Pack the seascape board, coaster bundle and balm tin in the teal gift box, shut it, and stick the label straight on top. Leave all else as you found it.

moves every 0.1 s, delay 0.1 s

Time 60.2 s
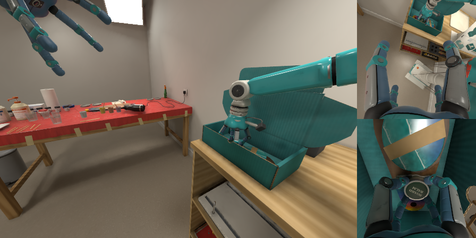C521 R557569354500600500404500529045t500471622i529500622m500530622r470500622e594493295 L454489312563576517577436500126t500573623i573500623m500427623r427500623e372474257

Rm501481493 L532476488490500469500e497511497
Rm501481493 L529471490489498468500e497511496
Rm501481493 L523466495486495467500e497513496
Rm501481493 L516463501484492465500e498514496
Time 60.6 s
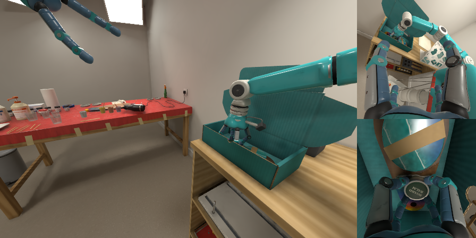C521 R557569354500600500404500529045t500471622i529500622m500530622r470500622e594494295 L468478308591541510540409513126t500573623i573500623m500427623r427500623e371480256

Rm501481493 L509465508481490465500e497516495
Rm502481493 L500465517479487465500e497513495
Rm502481493 L491471525477484467500e497515494
Rm502481493 L483477532476481469500e497514494
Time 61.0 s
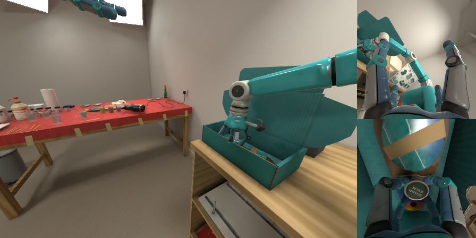C521 R557569354500600500404500529045t500471622i529500622m500530622r470500622e593493295 L471462314597495522486411542126t500573623i573500623m500427623r427500623e369484254

Rm502481493 L476485537477480473500e497513494
Rm502481493 L470496540477478477500e498511495
Rm502481493 L466505540478477482500
Rm502481493 L464516538477477487500e498512494
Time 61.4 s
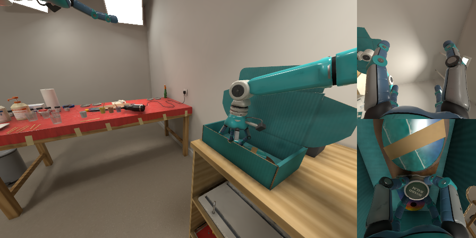C521 R557569354500600500404500529045t500471622i529500622m500530622r470500622e594493295 L459457331578474556440442556126t500573623i573500623m500427623r427500623e368489252

Rm502481493 L465526533475479490500e499511495
Rm502481493 L468537526473481494500e499510495
Rm502481493 L472545518471484498500e499508496
Rm502481493 L476551510470488500500e499507496
